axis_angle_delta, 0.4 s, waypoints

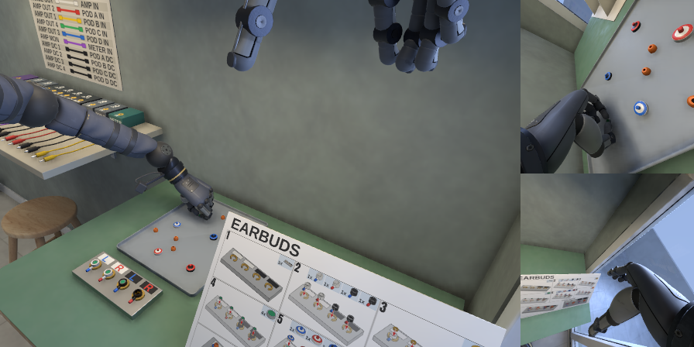R 479 -100 582, 0 0 -100, 100 0 0, 96, tips 15 -12 123, 21 106 124, 4 106 125, -13 107 122, -28 104 102. L 515 505 3, 25 17 -95, -57 82 0, 1, tips 17 -34 106, 18 -56 108, 6 -43 68, -10 -41 61, -22 -40 55. Base. Camera 350 -301 618, 34 80 -49, 93 -37 6

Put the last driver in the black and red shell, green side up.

right position: 0.1 0.0 0.0
left position: -0.1 0.0 -0.1; rotation: -0.57 0.82 0.00 17.6; gripper: 0.0; thumb: 0.0 -0.2 -0.1; index: 0.0 0.2 -0.1; middle: 0.0 0.0 0.1; ring: 0.0 0.0 0.1; little: 0.0 0.1 0.0
base: 0.0 0.0 0.0
